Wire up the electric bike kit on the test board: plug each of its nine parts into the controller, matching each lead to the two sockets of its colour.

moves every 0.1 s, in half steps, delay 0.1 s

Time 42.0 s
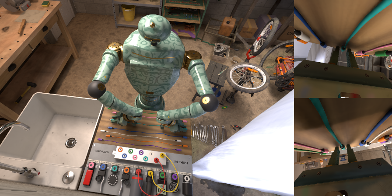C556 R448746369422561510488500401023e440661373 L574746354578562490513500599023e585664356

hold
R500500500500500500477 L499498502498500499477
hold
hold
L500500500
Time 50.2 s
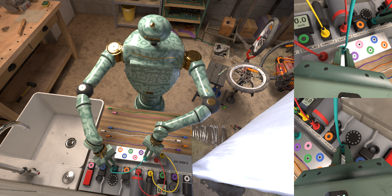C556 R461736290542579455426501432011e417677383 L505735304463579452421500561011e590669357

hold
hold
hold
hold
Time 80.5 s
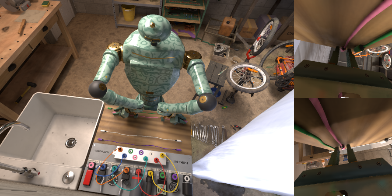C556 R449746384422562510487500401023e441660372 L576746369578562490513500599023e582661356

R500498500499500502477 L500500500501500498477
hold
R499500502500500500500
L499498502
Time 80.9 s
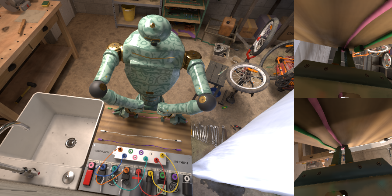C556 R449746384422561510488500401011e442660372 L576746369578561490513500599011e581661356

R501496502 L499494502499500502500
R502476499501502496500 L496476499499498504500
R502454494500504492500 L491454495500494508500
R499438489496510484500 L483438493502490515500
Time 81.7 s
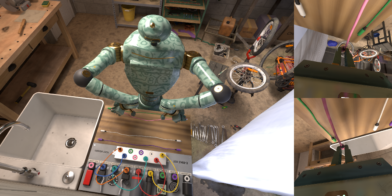C556 R449728379438577516475500403011e426646379 L570728365564577501499500600011e594647359

R479456452489526474500 L458454460498476529500
R475458444490526476500 L454458453496474528500
R469460436490526476500 L449460447494474525500
R464462431488526478500 L444462444494474525500
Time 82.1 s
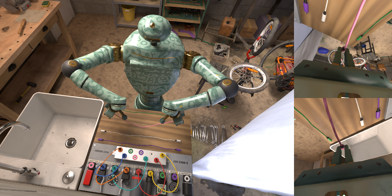C556 R443717365462590521453501412011e407641392 L558717354543590510477500597011e601641363

R464464426485528479500 L441464440493472525500
R462466424485528481500 L439466438491472522500
R459466421484528483500 L438466434489472522500
R458468418482528484500 L437468433487472521500
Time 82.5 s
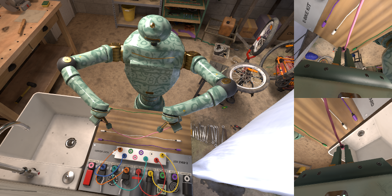C556 R435710351479596518438501422011e403642396 L546710342526596512460499591011e598640363

R459468415482528484500 L433468432485470521500
R461468413480526484500 L430470433485472521500
R466470411476524482500 L428472435483474522500
R471472410474520482500 L427474438480476523500
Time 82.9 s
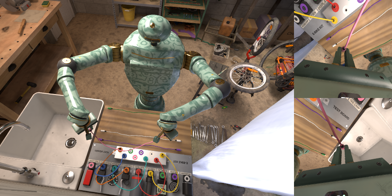C556 R426703331495600507422501437011e402644395 L531703327508599507441499580011e590639361

R477472408472516481500 L424476442479478523500
R489478411468508480500 L420480447476480524500
R497486418466500480500 L418484453474484524500
R510492432468492480500 L417490463472490525500
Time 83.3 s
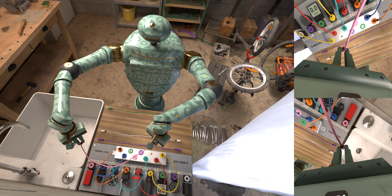C556 R421698312510599486417501444011e405648392 L514698314490599491428499570011e581641359

R520500441470486481500 L419498472469496526500
R524514447472484481500 L423512479469500526500
R523532452473484479500 L430528481472500525500
R520562462475486480500 L443558487474500524500
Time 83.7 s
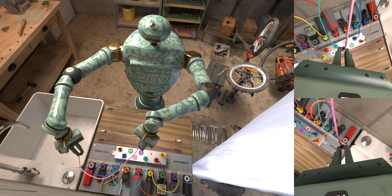C556 R424699299527591468423501436011e406654389 L496699308473591470426500567011e576644358

R514588475479492481500e489562507 L460584494475502520500
R510600488484496485500e488562511 L480598498481502515500
R509598498488498490500e490560512 L494598505488502511500
R508580502492498493500e496548507 L500580506494502507500
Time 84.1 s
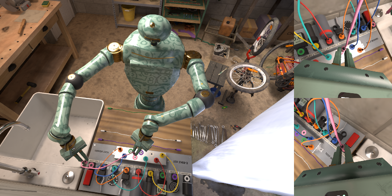C556 R426718294540581457426501433011e404667390 L489717306461581457426500567011e576655356

R504558501 L501558504495500503500
R503534503498500499500 L501536502498500501500
R503518503 L501520502
R502506501 L501508502
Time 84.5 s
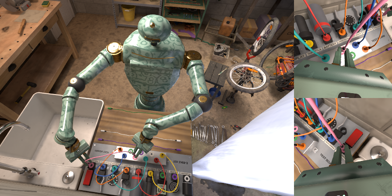C556 R426729294542579455426500432011e404675391 L489728306459579455426500567011e577663355

hold
hold
hold
R501500502 L500500500
R499506502 L500506500
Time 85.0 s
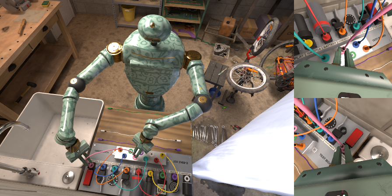C556 R426730294542579455426500432011e405675391 L489729306459579455426500567011e577664355

R497512503 L502512501
R499510502 L502512501
R502508501 L501510502
R502508501 L499510502
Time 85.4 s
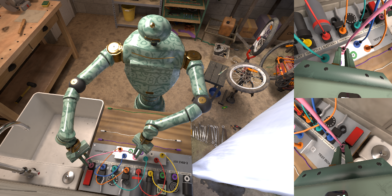C556 R426732294542579455426500432011e405676391 L489731306459579455426500567011e577666355

R499510502 L499512502
R499518502 L499518502
R500526500 L502526501
R502534501 L502536501
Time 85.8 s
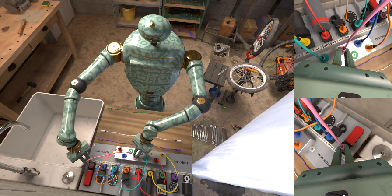C556 R426734294542578454426500432011e405678391 L489733306458579454426500567011e577667355

R502540501 L500542500
R501534502 L499536502
R501532502 L499532502
R501516502 L499516502e494492498
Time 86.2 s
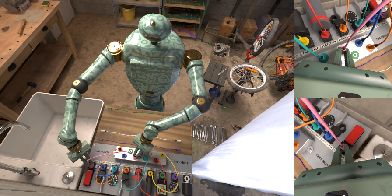C556 R426736294542577452426499433011e406680391 L489735306457577452426500567011e577670356

R501498502 L499498502506500495500
R501494502 L499494502
hold
hold
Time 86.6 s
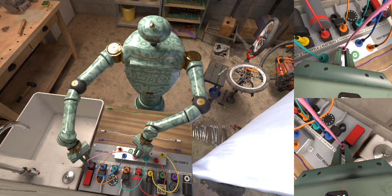C556 R426736294542579455426500432011e405679391 L489735306459579455426500567011e576668355

L501494502
hold
hold
hold
hold
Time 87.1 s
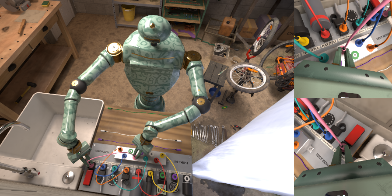C556 R426736294541579455426500432011e406679391 L489735306459579455426500567011e576668355

R501494502500500500512 L501494502500500500512
hold
hold
hold
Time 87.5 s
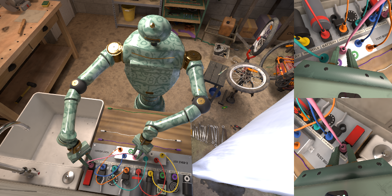C556 R426735294541579455426500432023e406678391 L489734306459579455426500567023e576667355

R494494505 L505492506
R487474515 L514470517
R483452522502500501500 L520444523
R482438526505500504500e473456521 L522424523500502500500
